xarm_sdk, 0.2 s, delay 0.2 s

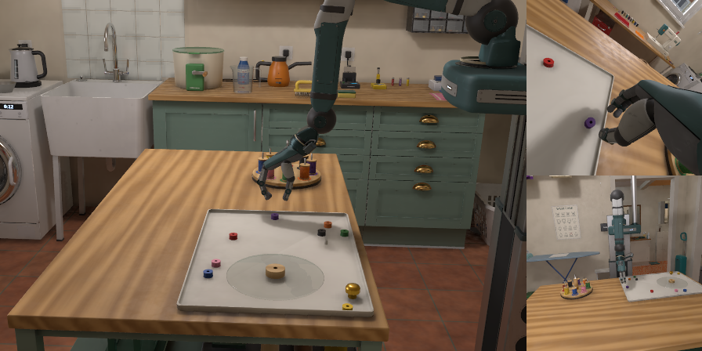R 552 -10 924, -3 9 -100, 98 -18 -4, 32, tips 15 23 124, 24 70 125, 6 71 125. Base. Camera 399 1516 1469, 12 -94 -31, -99 -13 2
arm.set_servo_cartesian([552.1, -10.3, 924.1, -177.6, -4.9, 79.3])
arm.set_gripper_position(287)
arm.move_thumb(15.3, 22.9, 124.5)
arm.move_index(23.7, 70.2, 125.1)
arm.move_middle(6.4, 70.6, 125.2)
base.move(0.0, 0.0, 0.0)

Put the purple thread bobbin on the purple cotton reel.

arm.set_servo_cartesian([551.9, 12.1, 904.1, -179.9, 0.0, 89.6])
arm.set_gripper_position(289)
arm.move_thumb(15.4, 22.7, 123.9)
arm.move_index(23.6, 70.7, 125.0)
arm.move_middle(6.3, 71.1, 124.5)
